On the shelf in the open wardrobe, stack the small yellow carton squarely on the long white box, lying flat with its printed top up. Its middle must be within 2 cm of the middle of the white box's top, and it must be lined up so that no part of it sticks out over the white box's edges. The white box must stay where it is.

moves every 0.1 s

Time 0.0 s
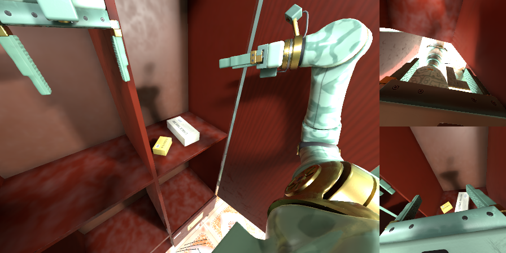C535 R527515354417524550554517582110e597570319 L455517308500600500578500563110e436486242

hold
R494506500500499499500
R485517502499498496500 L500500499
R474529504499496493500
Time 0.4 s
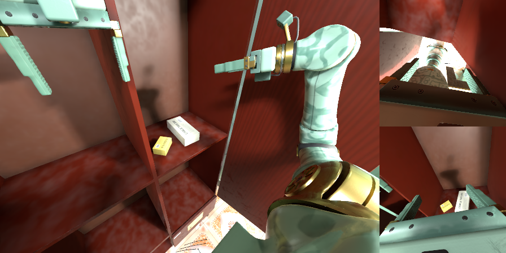C535 R523520354417527548553515583110e596571319 L455517308500600500578501563110e436486243

R467538505499494490500
R463543504498493488500
R463545504497492486500 L500499500
R463546504497491485500
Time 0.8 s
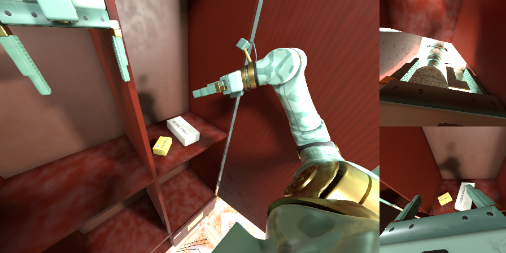C535 R508538356419544538546509588110e597570319 L455517308500600500578500563110e436486242

R463546505497490484500e501475511
R465545504498490484500e495473515
R467545505498491484500e486480519
R469545505498492485500e474496521
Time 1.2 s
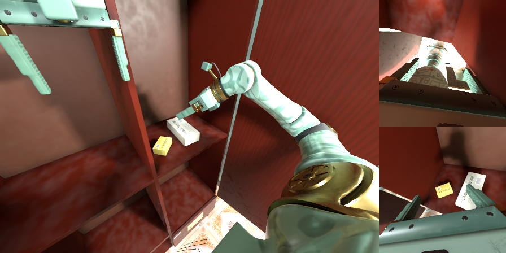C535 R493558359427563525535503594110e595560325 L455517308499600500578501563110e436486243

R468546505497491485500
R468546505498491486500
R469548505498492487500
R473545504499494489500
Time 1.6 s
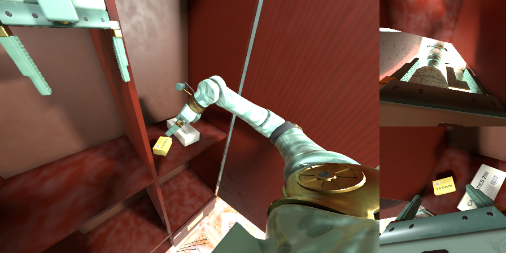C535 R481578360438577514523501597110e579565333 L455517308500600500578501563110e436486242

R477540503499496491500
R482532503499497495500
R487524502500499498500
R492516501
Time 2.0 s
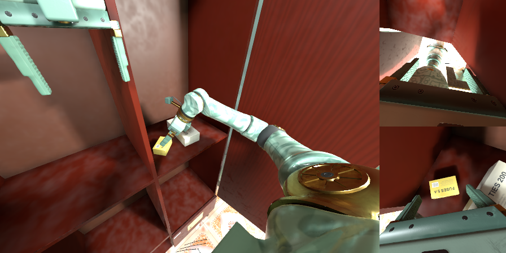C535 R474591361443581511520500598110e570570335 L455517308500600500578500563110e436486242

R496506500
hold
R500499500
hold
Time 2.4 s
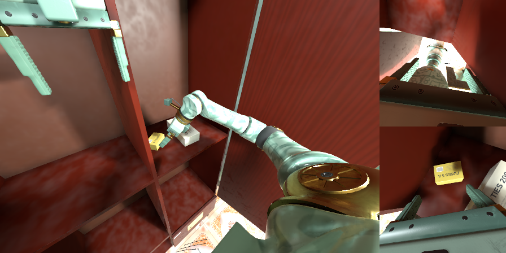C535 R473592362443581512520500598110e570571335 L455517308500600500578500563110e436486243

hold
hold
R491497505
R481496513500502500500
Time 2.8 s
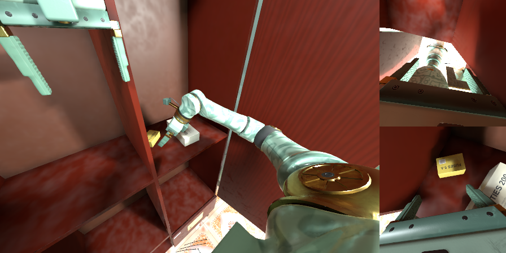C535 R470591363442581512520500598110e568571335 L455517308500600500578500563110e435486243

R472498519500503500500
R469504521500504500500
R474517516
R483529509500502501500
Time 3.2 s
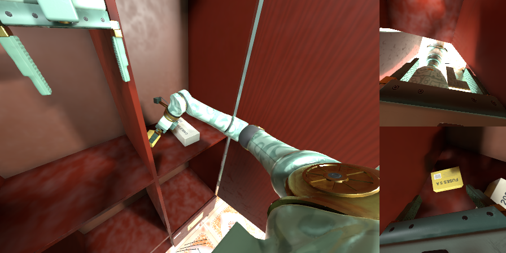C535 R460596370443581514524501597110e556572338 L455517308500600500578500563110e436486242

R487531505
R488526504e487516494
R487520503
R489518501
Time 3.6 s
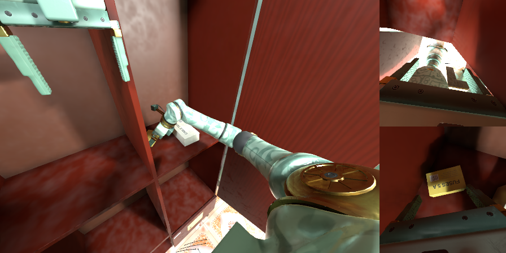C535 R454604373442580517526498597110e550577336 L455517308499600500578500563110e435486243

R492517500
hold
R496516499
L498501503
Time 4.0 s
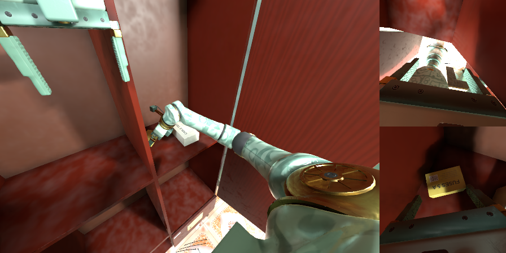C535 R454604374442579520527496596110e549578336 L455517308499600500578500563110e435486243

hold
R497513499
R497503501493498497500
R496493504492497495500
R491493508491495494500 L498500502
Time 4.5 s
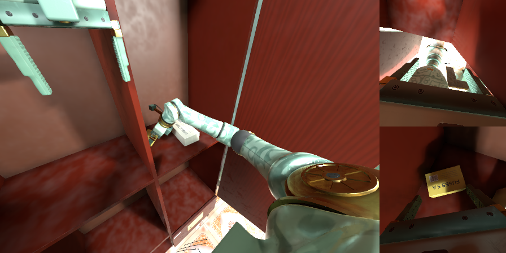C535 R453603374445582516525498597110e548575337 L456517308500600500578500563110e436486243

R488496510492495494500
R491499506495497495500 L500499498
hold
hold
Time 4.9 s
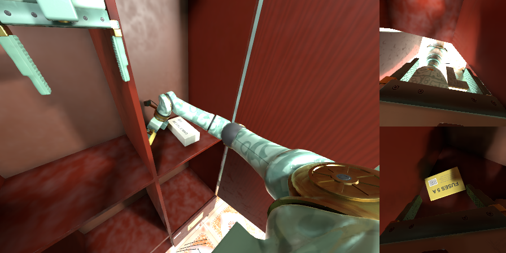C535 R450602376450586507521504598110e539570339 L455517308500600500578500562110e436486243

R501501500
R501501501500499500500 L501500500
R502499505501494500500
R501499509503490501500
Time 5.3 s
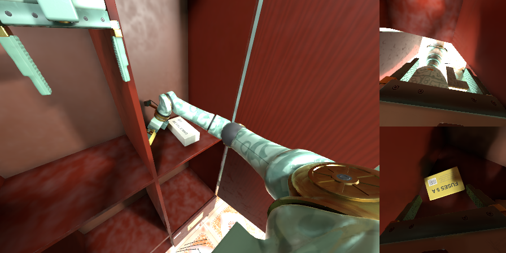C535 R450602377450586506517503598110e539570339 L455517308500600500578500563110e436486243

R495506508503491501500
R489515502502495500500
R487517499501498500500
R490513500
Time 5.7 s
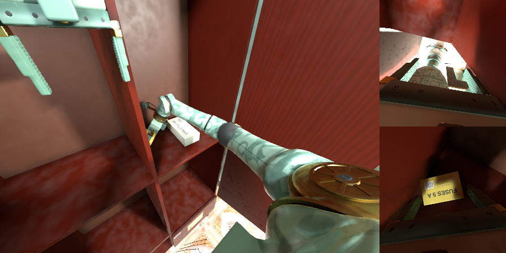C535 R447606379449586504509501600110e535570338 L455517308500600500578500563110e436486242

R495508500
hold
hold
hold
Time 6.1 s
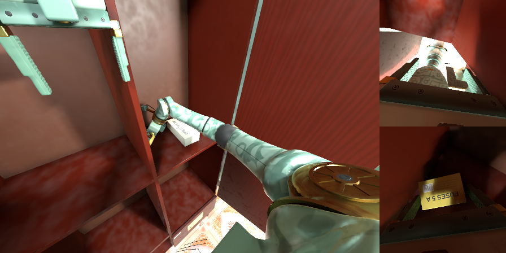C535 R445609379448586504508500600110e534571337 L455517308500600500578500563110e436486242

hold
hold
R500499500500500500477
hold
hold
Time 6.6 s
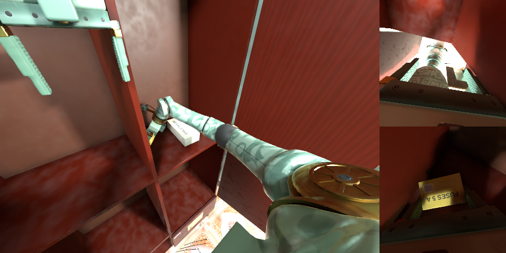C535 R445609379448586504508500600089e534571338 L455517308500600500578500563110e436486242

R500500499
R502493499500498500500
R505482500500496500500
R513472503500491500500
R524468506500486500500
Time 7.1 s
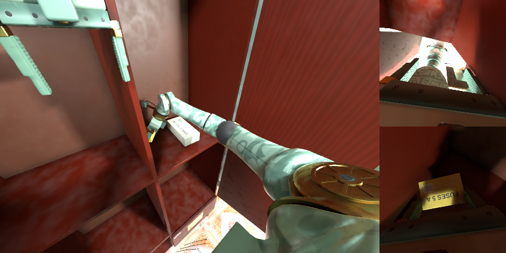C535 R448603380448586501502501600089e535567339 L455517308500600500578500563110e436486242

R533469509500483500500
R537475510501482500500
R538482510500482500500
R540486511500482500500
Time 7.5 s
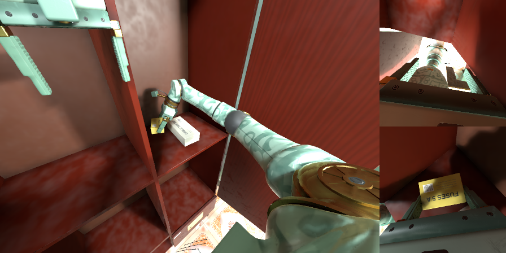C535 R462592384449585488477500597089e542558342 L455517308500600500578500563110e436486242

R541489511500482499500
R543492512500482499500
R542496512500483500500
R538501511501486500500
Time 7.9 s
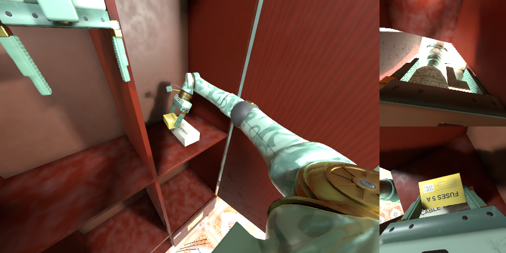C535 R479589389454585475453500589089e546551344 L455517308500600500578500563110e436486242

R531504510501490500500
R524505509500494499500
R515503506
hold
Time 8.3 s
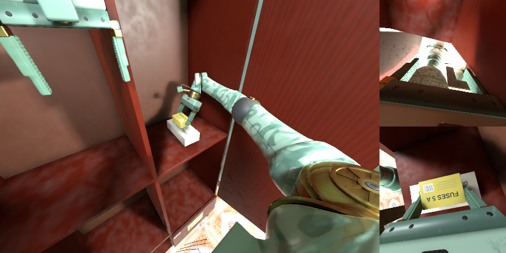C535 R489590392457585471445500584089e546548344 L455517308500600500578500563110e436486242

hold
R500499499
hold
hold
R500506499
